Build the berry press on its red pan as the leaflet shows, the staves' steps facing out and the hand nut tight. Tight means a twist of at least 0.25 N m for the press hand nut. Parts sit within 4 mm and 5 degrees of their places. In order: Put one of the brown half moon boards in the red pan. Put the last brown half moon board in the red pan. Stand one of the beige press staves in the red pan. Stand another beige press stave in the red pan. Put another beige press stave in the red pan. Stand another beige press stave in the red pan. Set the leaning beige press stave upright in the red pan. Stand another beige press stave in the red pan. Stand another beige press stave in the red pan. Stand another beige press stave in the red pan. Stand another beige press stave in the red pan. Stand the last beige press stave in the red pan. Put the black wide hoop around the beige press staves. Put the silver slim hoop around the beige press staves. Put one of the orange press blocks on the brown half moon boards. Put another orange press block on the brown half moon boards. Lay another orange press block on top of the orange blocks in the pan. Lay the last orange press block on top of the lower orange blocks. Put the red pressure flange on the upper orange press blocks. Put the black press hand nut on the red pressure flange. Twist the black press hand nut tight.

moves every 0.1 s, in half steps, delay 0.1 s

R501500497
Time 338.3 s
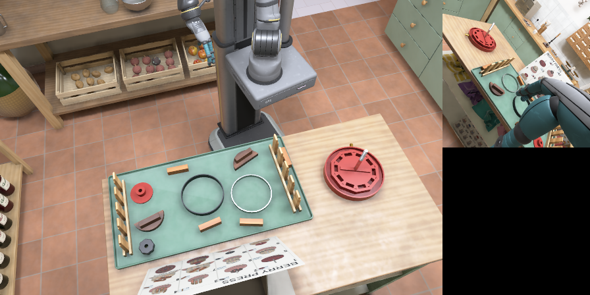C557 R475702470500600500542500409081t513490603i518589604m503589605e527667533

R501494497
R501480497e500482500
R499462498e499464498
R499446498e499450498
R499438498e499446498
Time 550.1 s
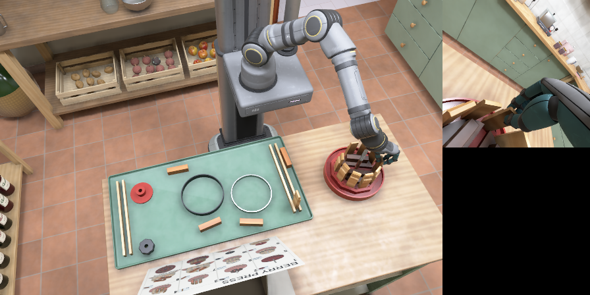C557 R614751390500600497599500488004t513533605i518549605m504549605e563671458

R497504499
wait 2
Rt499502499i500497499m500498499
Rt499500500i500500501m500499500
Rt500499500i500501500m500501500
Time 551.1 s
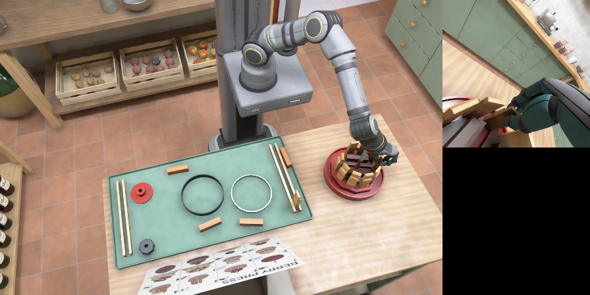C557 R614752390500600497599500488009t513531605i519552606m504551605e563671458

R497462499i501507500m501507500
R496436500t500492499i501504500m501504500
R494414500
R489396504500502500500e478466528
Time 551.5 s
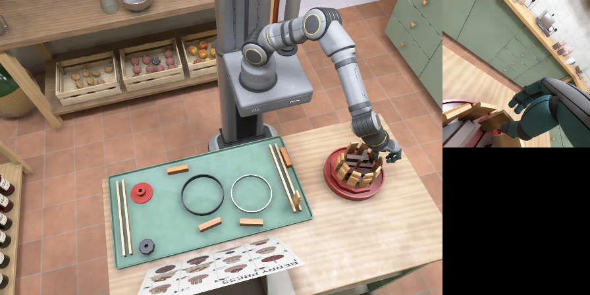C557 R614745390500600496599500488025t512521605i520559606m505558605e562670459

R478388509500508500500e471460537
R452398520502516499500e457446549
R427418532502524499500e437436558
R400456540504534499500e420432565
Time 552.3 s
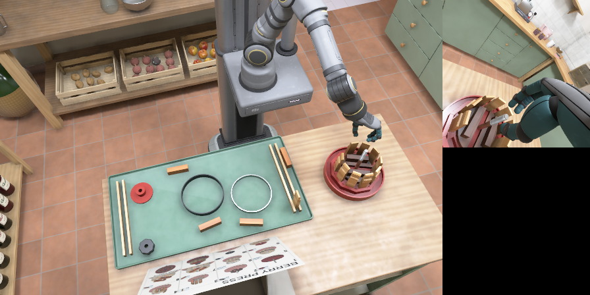C557 R592726399500600498592499461026t512520604i520559606m505558605e543652474

R414526516504548500500
R426522507504548499500
R434520502504550499500
R440518495503550497500
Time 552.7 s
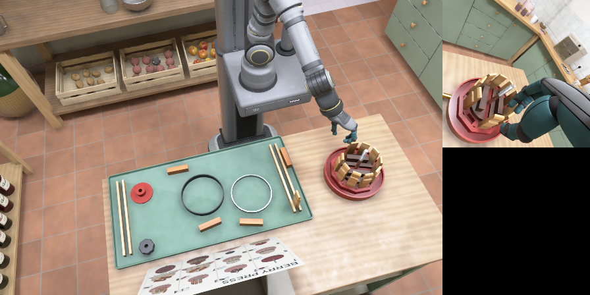C557 R578730401501600500578499437026t512520604i520559606m505558605e527648478

R447516490503550497500
R450514487501550497500
R455514483501550497500
R458514480501550497500
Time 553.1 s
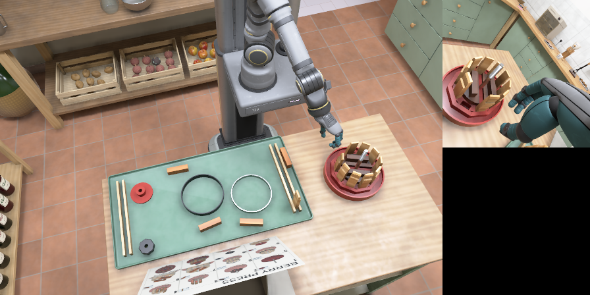C557 R570733400503600501557499418026t512520604i520559606m505558605e518648479

R460514479503550497500
R463514476503550497500
R465512475501550497500
R468512472501550497500
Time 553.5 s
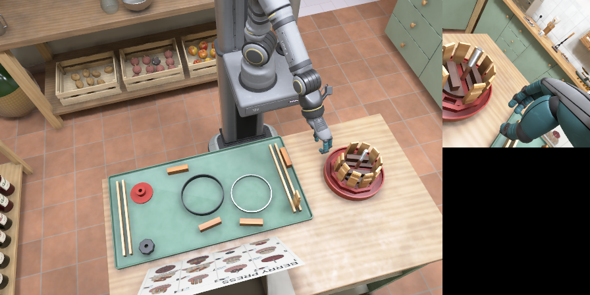C557 R563735397505600501532500405026t512520604i520559606m505558605e520648480

R471512470500550496500
R473510468500550496500
R474510467499550496500
R476510466499550496500
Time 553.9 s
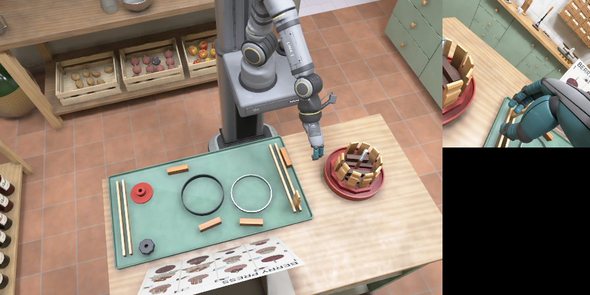C557 R559737392507600500505500400026t512520604i520559606m505558605e524648479

R478510464499550496500
R479508463499550496500
R481508462499550496500
R482508464499550496500
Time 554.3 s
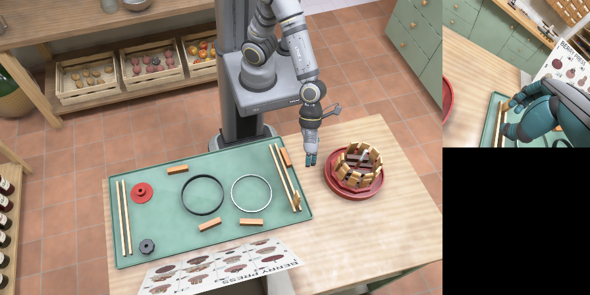C557 R555739387509600498477500403026t512520604i520559606m505558605e529649475

R482508464499550496500
R481508462499550496500
R483508461499550496500
R483510461497550497500
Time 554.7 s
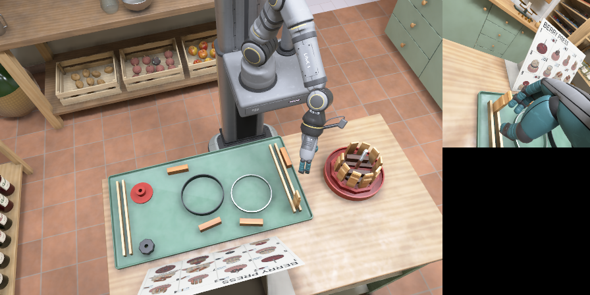C557 R553740381510599494450500413026t512520604i520559606m505558605e536651471

R484510463497548499500
R484510463497548499500
R484508463497548499500e547532467
R484510463497548497500
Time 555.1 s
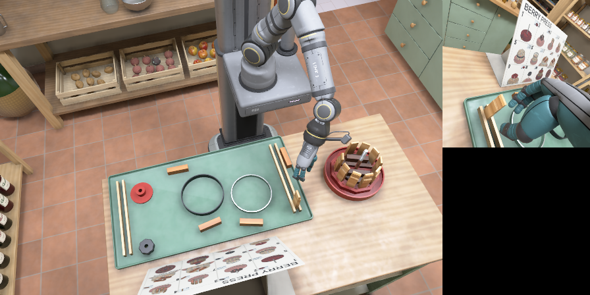C557 R550742375509599490428500430026t512520604i520559606m505558605e543655465

R484510463497548497500
R485510465497548497500
R483510466497546499500
R485514467497544499500
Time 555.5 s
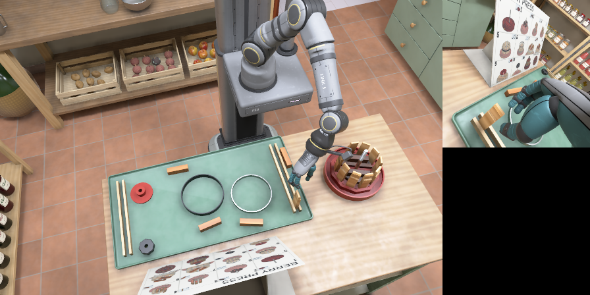C557 R548743369508599486412500453026t512520604i520559606m505558605e550661459

R486518469497540499500
R489534476497532499500
R492548484497520499500
R495556491498510501500
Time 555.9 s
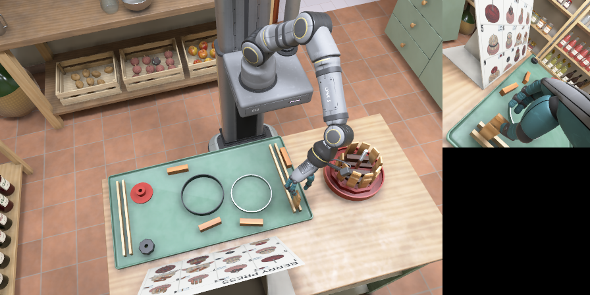C557 R545747364505599484404500473026t512520604i520559606m505558605e554668452

R497550497
R497534499500502500500
R500518500
hold
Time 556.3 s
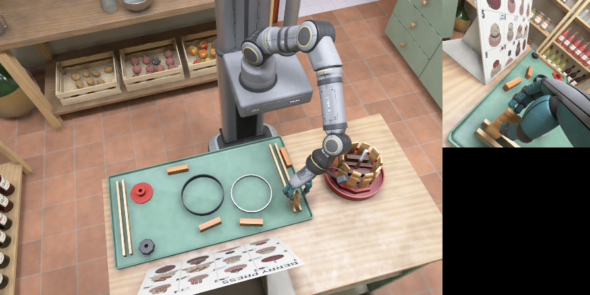C557 R545755363504598483403500476026t512520604i520559606m505558605e557672449

hold
hold
Rt501506500i498496499m498496500
Rt500505501i499497500
Rt500505501i499497500m499496500
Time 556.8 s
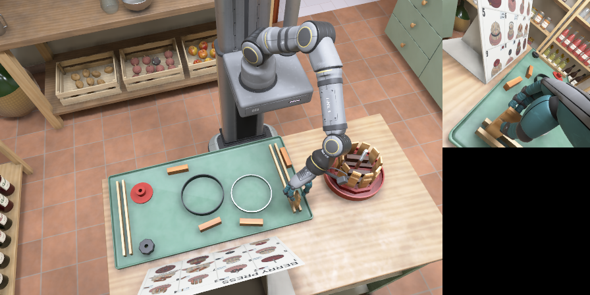C557 R545755363504598483403500476021t513523604i519557605m504556605e557673449

Rt500506500i500497500m500495499
Rt501508499i500497500m500495499
Rt501509499i500497500m500495499
Rt501508499i500496500m500495499
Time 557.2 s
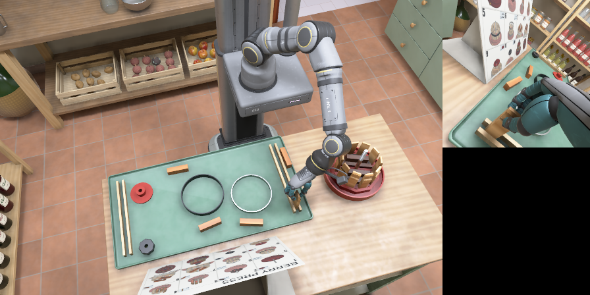C557 R545755363504598483403500476009t513530605i518553605m503550605e557673449

Rt501506499i500496500m500495499
Rt501509497i500495499
Rt501510497i499494498m501495498
Rt500511497i499493498
Rt500512496i499494498
Rt499512496m500495498
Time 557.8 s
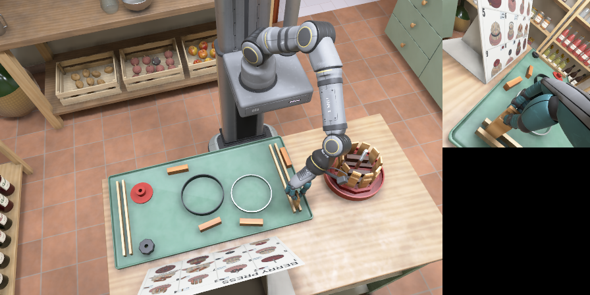C557 R545755363504598483403500476004t513533605i518549606m504549605e557673449

Rt499511496
R497494499
R497482499
R497466499
R498452501
R500448500
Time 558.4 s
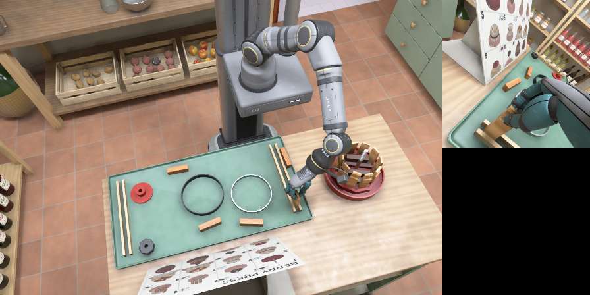C557 R545753363504599483403500476004t513533605i518550605m503549605e556672449

R498450501
R497462499
hold
hold
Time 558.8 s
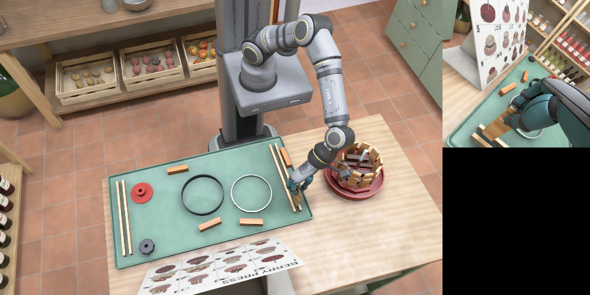C557 R545745363504598483403500476004t513533605i518550605m503549605e554669451

hold
hold
R503486503500494500500
R507474508500488500500
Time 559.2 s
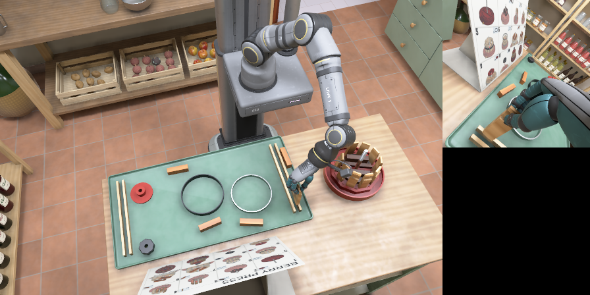C557 R545744363504598483403500476004t513533605i518550605m503549605e554668451

R515462516500476500500
R521458522500466500500
R525458527500460500500
R528458528500456500500
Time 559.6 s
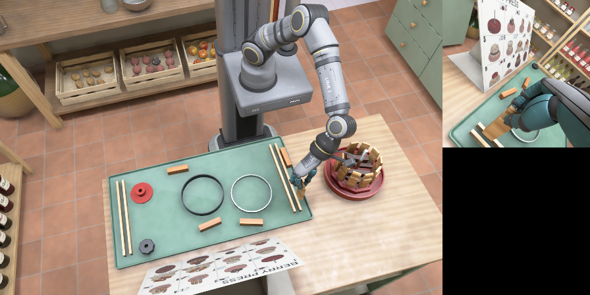C557 R548738366506598484407500463004t513533605i518550605m503549605e552664456

R528460528500454500500
R530462529500452500500
R529464530500452500500
R529464532500452500500
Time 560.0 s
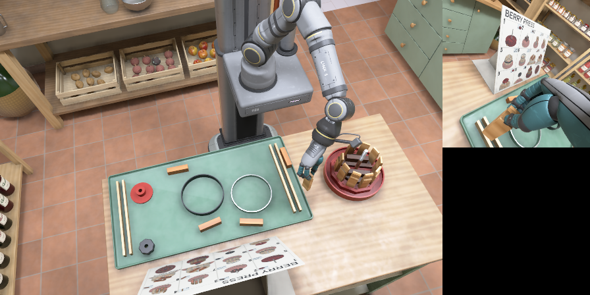C557 R553732371510598486420499440004t513533605i518550605m503549605e546657463

R529464530500452500500
R530464529500452500500
R530466529500452500500
R531466531500452500500
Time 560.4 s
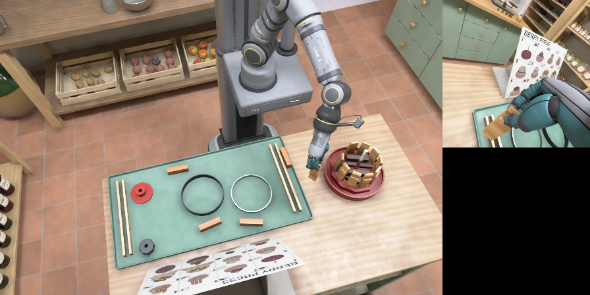C557 R558726376513598489439499420004t513533605i518550605m503549605e538652470

R531468531500452500500
R530468529499452498500
R530470529499452498500
R530470529499452498500
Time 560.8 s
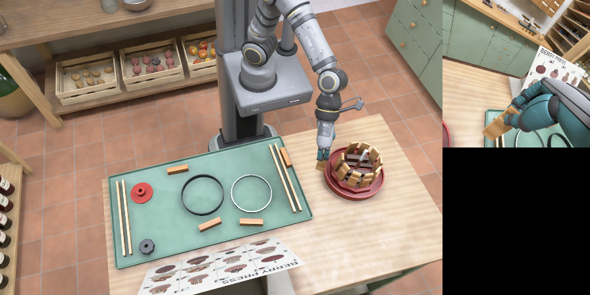C557 R563721381516598492463499407004t513533605i518550605m503549605e530649475

R530470529500450500500
R530472529500450500500
R530474529500452500500
R532476528499452498500
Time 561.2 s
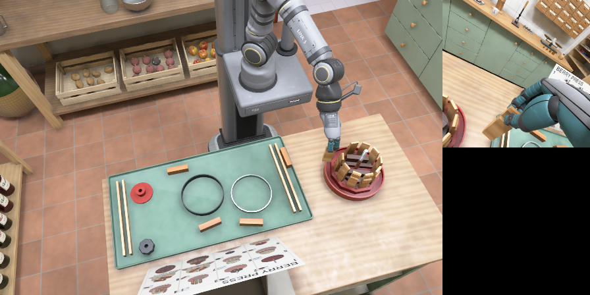C557 R569716386517598497491498400004t513533605i518550605m503549605e524648479

R532476528499452498500
R530478529499450498500
R530480529500450500500
R530484529500450500500
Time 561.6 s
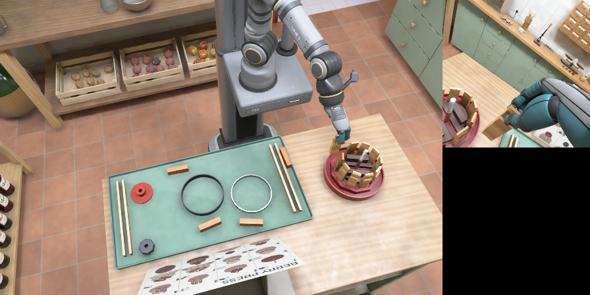C557 R574712391518598501518498402004t513533605i518550605m503549605e520648481

R532486528500452500500
R532490528499452498500
R532494528499452498500
R530502529500450500500
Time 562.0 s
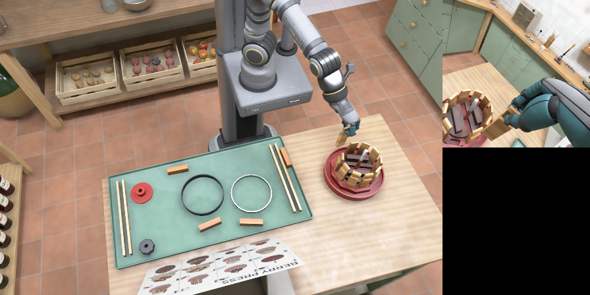C557 R579710396517598506544498410004t513533605i518550605m503549605e518648482

R530512529502450499500
R532528528500452500500
R528556523499460498500
R522586519499468498500
